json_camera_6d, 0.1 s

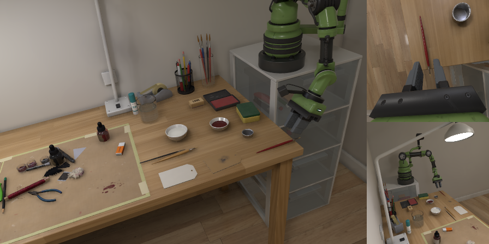R 350 15 894, -37 85 38, -29 -49 82, 25. Camera 606, -13 -83 -55
{"arm": {"position": [0.350, 0.015, 0.894], "rotation": [-0.882, -0.193, -0.430, -0.292, -0.492, 0.820], "gripper": 0.025}}

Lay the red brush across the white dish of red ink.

{"arm": {"position": [0.356, 0.015, 0.894], "rotation": [-0.876, -0.192, -0.443, -0.305, -0.490, 0.816], "gripper": 0.025}}
